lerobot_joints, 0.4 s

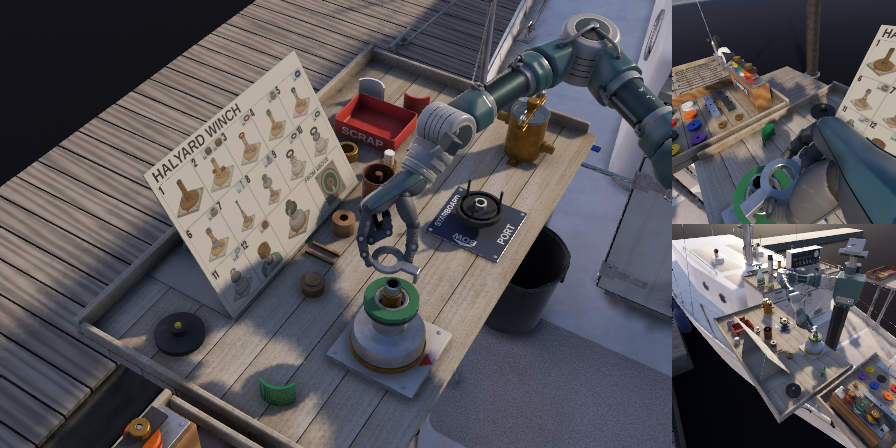R joints 109 65 -109 110 107 -32 43, 543 -106 187, -10 66 -74, 99 16 1, 29, tips 14 16 124, 14 76 125, 7 45 62, -10 43 56, -22 42 51. Torso joints 658. Base. Camera 584 729 1094, 3 -70 -71, -100 -6 1
{"j1.pos": 109.0, "j2.pos": 64.9, "j3.pos": -109.0, "j4.pos": 110.4, "j5.pos": 106.5, "j6.pos": -32.4, "j7.pos": 43.5, "grip.pos": 30, "thumb_x.pos": 14.4, "thumb_y.pos": 15.9, "thumb_z.pos": 124.3, "index_x.pos": 14.0, "index_y.pos": 75.6, "index_z.pos": 125.0, "middle_x.pos": 6.7, "middle_y.pos": 44.8, "middle_z.pos": 62.5, "ring_x.pos": -10.0, "ring_y.pos": 42.5, "ring_z.pos": 55.9, "little_x.pos": -22.0, "little_y.pos": 42.2, "little_z.pos": 50.8, "t1.pos": 657.7, "forward.pos": 0.0, "left.pos": 0.0, "turn_left.pos": 0.0}

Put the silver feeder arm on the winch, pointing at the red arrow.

{"j1.pos": 109.3, "j2.pos": 62.4, "j3.pos": -110.5, "j4.pos": 113.7, "j5.pos": 99.0, "j6.pos": -29.7, "j7.pos": 52.9, "grip.pos": 15, "thumb_x.pos": 16.3, "thumb_y.pos": 39.0, "thumb_z.pos": 119.4, "index_x.pos": 17.4, "index_y.pos": 51.8, "index_z.pos": 119.2, "middle_x.pos": 6.7, "middle_y.pos": 44.8, "middle_z.pos": 62.4, "ring_x.pos": -10.5, "ring_y.pos": 42.0, "ring_z.pos": 56.6, "little_x.pos": -21.6, "little_y.pos": 42.3, "little_z.pos": 50.7, "t1.pos": 657.9, "forward.pos": 0.1, "left.pos": 0.1, "turn_left.pos": 0.0}
